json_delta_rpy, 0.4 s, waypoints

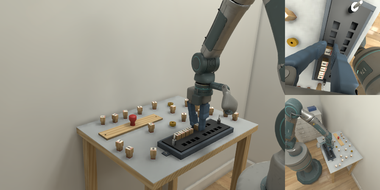R 417 -203 37, -3 0 -100, -99 12 3, 19. Camera -35 643 494, 63 -70 -34, -74 -67 2

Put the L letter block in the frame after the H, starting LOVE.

{"arm": {"position": {"x": 0.1, "y": -0.4, "z": -0.1}, "grip": 0.37}}
